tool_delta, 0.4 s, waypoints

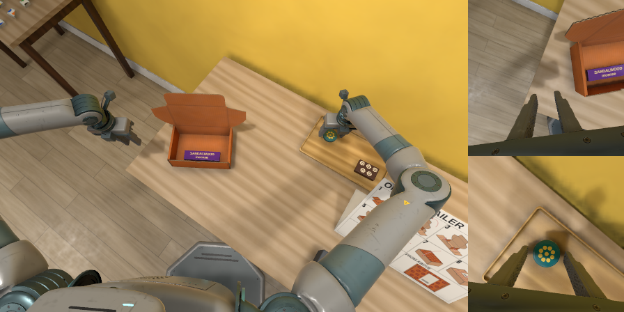R 364 1011 495, 1 99 13, 100 0 -7, 74. L -411 881 414, 9 99 8, 99 -8 -7, 35. Base. Camera 1042, -4 93 37, 100 4 0

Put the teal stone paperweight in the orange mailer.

R499500509500500500496 L499500500 B500500500
